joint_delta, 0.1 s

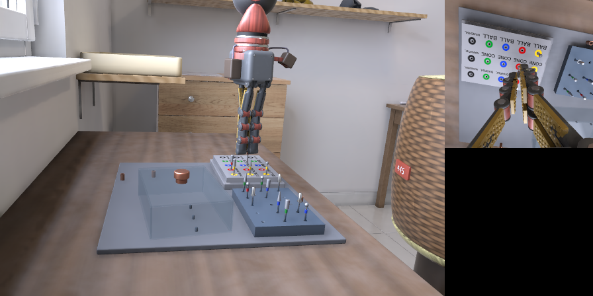R joints -1 20 37 100 0 24 -25, 519 10 82, -1 0 -100, -44 90 1, 4. Torso joints 254. Camera 546 726 251, 2 -97 -24, -100 -4 6

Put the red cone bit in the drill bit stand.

R500501501499500499500496
